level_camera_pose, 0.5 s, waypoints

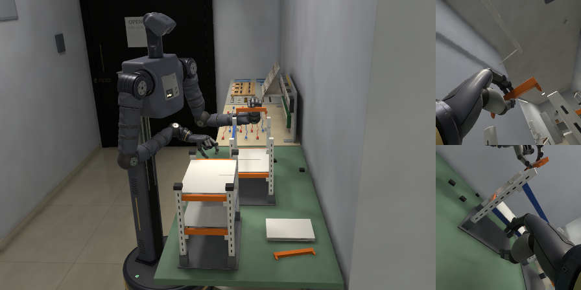R -63 750 1828, 44 85 -30, 87 -48 -7, 40, tips 15 20 124, 24 74 125, 6 74 125, -10 40 66, -22 39 60. L 144 540 1886, -8 0 -100, 0 100 0, 15, tips 15 -32 124, 24 -62 125, 6 -62 125, -10 -43 56, -22 -42 51. Base. Camera 903, -1 36 93, 100 4 0
R484688707544585470587452493040t500500500i500500500m500500500r500500500l500500500 L536635722492500400500600500015t500500500i500500500m500500500r500500500l500500500 B500500500

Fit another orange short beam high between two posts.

R484688707544585470587452493039t500499500i500501500m500501499 L536644722494500400501600500000t502486496i499507498m500508497r500501500
